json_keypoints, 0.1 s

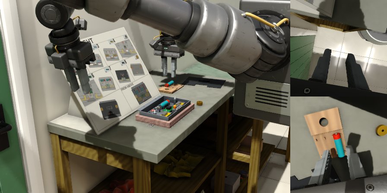R 563 -237 57, 0 -1 -100, 100 6 0, 27. L 473 329 186, 2 -26 -97, -100 -5 0, 27. Base. Camera -169 944 486, 55 -76 -35, -82 -58 -3
{"right": {"points": [562.8, -236.6, 176.8, 539.4, -238.7, 56.8, 586.1, -235.9, 56.8]}, "left": {"points": [471.4, 360.6, 302.1, 450.0, 328.2, 186.2, 497.0, 330.6, 186.4]}, "base": [0.0, 0.0, 0.000]}

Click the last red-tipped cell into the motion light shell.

{"right": {"points": [564.0, -237.0, 158.3, 540.6, -239.1, 38.3, 587.3, -236.3, 38.2]}, "left": {"points": [471.5, 360.3, 302.1, 450.1, 328.0, 186.1, 497.1, 330.4, 186.3]}, "base": [-0.1, 0.0, 0.000]}
